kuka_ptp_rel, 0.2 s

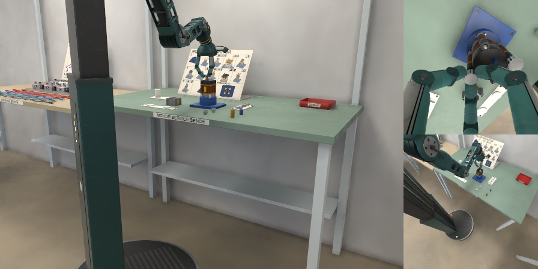R joints -40 30 79 -8 -70 -169, 492 330 1002, 0 0 -100, -87 -48 0, 16, tips 0 -16 151, 14 8 151, -15 8 151. Torso joints 826. Base. Camera -300 -1184 1166, 43 86 -26, 89 -45 0

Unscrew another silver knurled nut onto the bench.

PTP_REL {A1 -0.05, A2 -0.16, A3 0.06, A4 -0.05, A5 0.10, A6 0.06}
GRIP(1.2)
